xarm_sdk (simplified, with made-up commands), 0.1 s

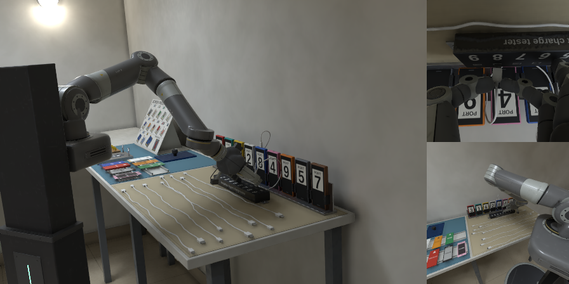R 492 -436 67, 62 -41 -67, 60 79 7, 8, tips 0 -18 159, 30 94 176, 0 13 161, -30 94 177. Base. Camera -991 -1081 537, 86 47 -19, 46 -88 -7
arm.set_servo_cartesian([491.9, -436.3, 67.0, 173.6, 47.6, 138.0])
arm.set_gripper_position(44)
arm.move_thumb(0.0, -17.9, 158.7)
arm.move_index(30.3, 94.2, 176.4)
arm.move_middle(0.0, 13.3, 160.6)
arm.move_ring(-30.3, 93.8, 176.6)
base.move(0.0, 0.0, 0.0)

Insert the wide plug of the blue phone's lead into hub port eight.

arm.set_servo_cartesian([492.2, -437.2, 66.8, 174.1, 42.4, 138.8])
arm.set_gripper_position(0)
arm.move_thumb(0.0, -11.4, 155.2)
arm.move_index(30.3, 94.0, 176.5)
arm.move_middle(0.0, 2.3, 154.6)
arm.move_ring(-30.3, 93.6, 176.6)
